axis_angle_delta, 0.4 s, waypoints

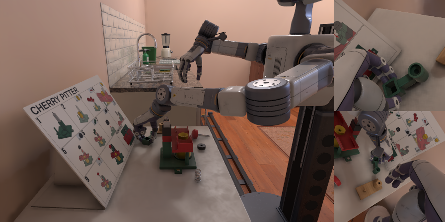R 478 -2 233, 0 0 -100, 82 58 0, 62, tips 15 8 125, 24 85 126, 6 86 125, -10 40 66, -21 39 59. L 665 152 20, 1 0 -100, -91 41 -1, 25, tips 15 -26 124, 24 -66 125, 6 -66 125, -10 -40 63, -21 -39 56. Camera 571 909 402, 2 -94 -33, -100 -1 -1

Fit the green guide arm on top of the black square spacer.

right position: 0.0 0.0 0.0; gripper: 6.2; thumb: 0.0 0.0 0.0; index: 0.0 0.0 0.0; middle: 0.0 0.0 0.0; ring: 0.0 0.0 -0.1; little: -0.1 0.0 0.0
left position: -0.8 1.1 4.6; rotation: 0.00 0.00 -1.00 6.2; gripper: 1.0; thumb: 0.1 -1.8 -0.5; index: -0.1 1.0 -0.2; middle: 0.0 0.9 -0.3; ring: 0.0 0.0 -0.5; little: 0.0 0.0 -0.3
